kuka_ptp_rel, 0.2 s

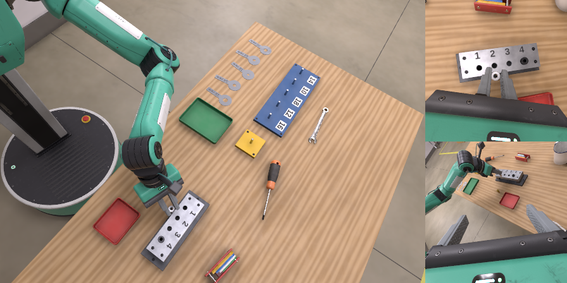R joints 45 52 -16 123 -84 77 13, 526 -204 341, 34 76 -55, 73 -59 -35, 110. L joints 54 27 -51 92 -142 86 38, 729 150 105, 50 -6 -86, -13 -99 0, 17. Torso joints 615. Camera 876 61 873, -25 37 -90, 70 71 9

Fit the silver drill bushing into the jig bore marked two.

R: PTP_REL {A1 -0.02, A2 0.05, A3 0.05, A4 0.12, A5 0.01, A6 -0.02, A7 0.07}
L: PTP_REL {A1 0.72, A2 -1.10, A3 -0.25, A4 -3.43, A5 -0.07, A6 -1.71, A7 -1.38}
L: GRIP(0.0)
